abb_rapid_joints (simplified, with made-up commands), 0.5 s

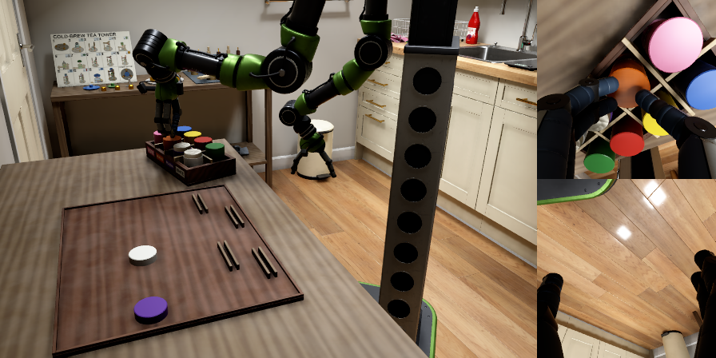R joints 3 -9 66 -9 -97 3, 246 -268 661, -2 -16 -99, 100 -1 -2, 126, tips 0 -75 146, 12 74 147, -12 74 147. L joints 5 10 91 39 -98 98, 535 193 921, 0 2 -100, 9 -100 -2, 17, tips 0 18 146, 12 -16 147, -12 -16 147. Torso joints 735. Base. Camera -155 1281 1308, 32 -86 -39, -94 -35 0
T_ROB_R: MoveAbsJ [3.2,-9.4,65.8,-8.6,-97.3,2.9], v10, fine, tool0;
T_ROB_R: g_MoveTo 126.1;
T_ROB_R: Set_thumb [0.0,-74.9,145.6];
T_ROB_R: Set_index [11.5,73.7,146.7];
T_ROB_R: Set_middle [-11.5,73.7,146.7];
T_ROB_L: MoveAbsJ [4.8,10.4,91.2,39.2,-98.4,97.5], v10, fine, tool0;
T_ROB_L: g_MoveTo 16.7;
T_ROB_L: Set_thumb [0.0,17.6,145.5];
T_ROB_L: Set_index [11.5,-16.2,146.7];
T_ROB_L: Set_middle [-11.5,-16.2,146.7];
Set_torso [735.0];
Set_base [0.0,0.0,0.0];

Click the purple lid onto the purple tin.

T_ROB_R: Set_index [11.5,73.6,146.8];
T_ROB_R: Set_middle [-11.5,73.6,146.8];
T_ROB_L: MoveAbsJ [15.6,4.7,102.5,39.5,-101.2,103.3], v150, fine, tool0;
T_ROB_L: g_MoveTo 58.8;
T_ROB_L: Set_thumb [0.0,38.2,145.6];
T_ROB_L: Set_index [11.5,-37.7,146.7];
T_ROB_L: Set_middle [-11.5,-37.7,146.7];
